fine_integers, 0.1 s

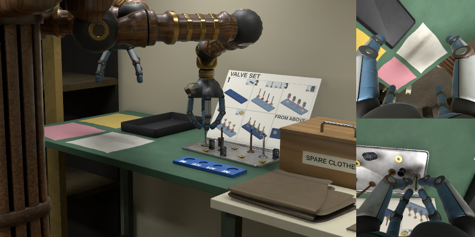R 717 -132 926, -1 0 -100, 71 70 -1, 28, tips 0 -24 179, 23 0 179, 0 23 179, -23 0 179. L 587 199 1094, 0 0 -100, 0 -100 0, 195, tips 0 110 179, 110 0 179, 0 -110 179, -110 0 179. Base. Camera -951 -1441 1377, 74 64 -20, 66 -75 0
71659,-13164,92570,-12095,-28957,94,2771,0,-2382,17875,2343,3,17858,-1,2349,17860,-2342,2,17859,58738,19912,109407,31386,-73,4,19540,0,10965,17888,10981,-4,17880,-2,-10981,17880,-10979,-3,17881,0,0,0

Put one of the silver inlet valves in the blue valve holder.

71642,-13062,92262,-12100,-28973,82,2808,0,-2391,17875,2380,3,17875,-1,2385,17877,-2380,2,17876,58714,19911,109410,31385,-73,3,19540,0,10965,17888,10981,-4,17880,-2,-10981,17880,-10979,-3,17881,7,12,-4
